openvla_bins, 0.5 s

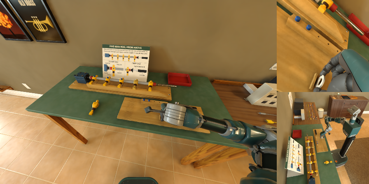R 144 149 559, 1 72 70, 20 -69 70, 13, tips 15 28 124, 15 67 125, 6 45 63, -10 43 56, -22 41 51. Base. Head 0 44. Camera 529, -1 -71 -70

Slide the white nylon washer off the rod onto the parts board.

128 128 128 128 131 132 40 127 119 130 127 137 130 128 128 128 128 128 128 128 128 128 128 128 128 128 128
